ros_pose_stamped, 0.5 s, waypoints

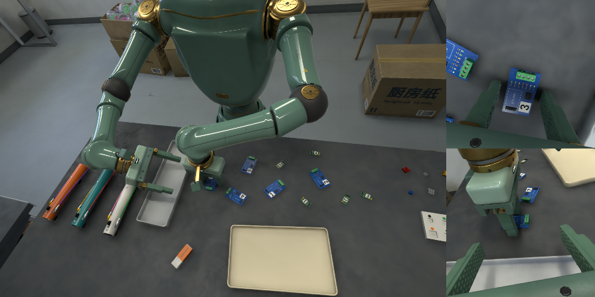R 589 26 78, -22 84 -49, 97 26 1, 96. L 549 121 13, 0 0 -100, 5 -100 0, 50. Camera 820 384 664, -49 -34 -80, -36 92 -17
right_pose: {position: {x: 0.5890, y: 0.0259, z: 0.0775}, orientation: {x: -0.524, y: -0.685, z: -0.311, w: 0.400}}
right_gripper: {position: 0.0960}
left_pose: {position: {x: 0.5486, y: 0.1215, z: 0.0132}, orientation: {x: -1.000, y: -0.027, z: 0.001, w: 0.000}}
left_gripper: {position: 0.0499}

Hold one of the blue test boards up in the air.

right_pose: {position: {x: 0.5888, y: 0.0260, z: 0.0775}, orientation: {x: -0.523, y: -0.685, z: -0.311, w: 0.400}}
left_pose: {position: {x: 0.5485, y: 0.1217, z: 0.0128}, orientation: {x: -1.000, y: -0.027, z: 0.001, w: 0.000}}
left_gripper: {position: 0.0018}
